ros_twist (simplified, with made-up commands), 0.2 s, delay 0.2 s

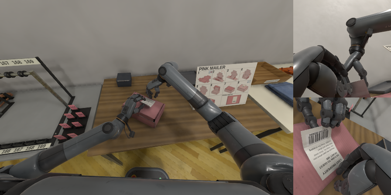R 571 -29 880, -10 -11 -99, 12 98 -13, 13, tips 17 34 123, 25 62 125, 6 65 127, -14 61 121. L 479 37 929, 67 -60 -44, -53 3 -85, 17, tips 20 -29 124, 25 -62 124, 6 -63 124, -14 -62 121. Base. Head 2 49. Camera 126 3 1382, 65 2 -76, 3 -100 0

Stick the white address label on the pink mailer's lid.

right_twist: {linear: {x: -0.062, y: -0.006, z: 0.049}, angular: {x: 0.00, y: 0.00, z: 0.00}}
right_gripper: {position: 0.012}
right_thumb: {thumb_x: 0.000, thumb_y: 0.000, thumb_z: 0.000}
right_index: {index_x: 0.001, index_y: -0.010, index_z: -0.006}
right_middle: {middle_x: 0.000, middle_y: 0.000, middle_z: 0.000}
right_ring: {ring_x: 0.000, ring_y: 0.000, ring_z: 0.000}
left_twist: {linear: {x: 0.022, y: 0.093, z: -0.005}, angular: {x: -0.01, y: 0.00, z: -0.25}}
left_gripper: {position: 0.045}
left_thumb: {thumb_x: -0.009, thumb_y: 0.064, thumb_z: -0.001}
left_index: {index_x: 0.001, index_y: -0.034, index_z: 0.000}
left_middle: {middle_x: 0.000, middle_y: -0.036, middle_z: 0.000}
left_ring: {ring_x: 0.000, ring_y: -0.027, ring_z: 0.000}
cmd_vel: {linear: {x: 0.000, y: 0.000}, angular: {z: 0.00}}
head: {pan: 0.00, tilt: 0.00}
